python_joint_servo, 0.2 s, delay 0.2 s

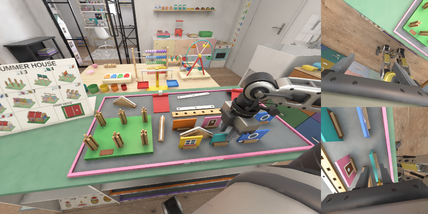R joints 85 108 -91 141 -94 85 -38, 228 -367 84, 0 0 -100, -95 31 0, 30. L joints 20 115 17 125 -47 104 -140, 243 323 318, 0 0 -100, 0 -100 0, 110. Torso joints 360. Base. Head -25 42. Camera 116 -35 440, 67 -32 -67, -42 -91 0
right.servo_j([1.482, 1.877, -1.595, 2.469, -1.636, 1.481, -0.656])
right.gripper.move(0.030)
left.servo_j([0.356, 2.007, 0.297, 2.188, -0.822, 1.818, -2.440])
left.gripper.move(0.110)
torso.move(0.360)
base.move(0.000, 0.000, 0.000)
head.move(-0.437, 0.732)

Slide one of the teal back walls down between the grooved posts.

right.servo_j([1.406, 1.851, -1.685, 2.448, -1.751, 1.361, -0.637])
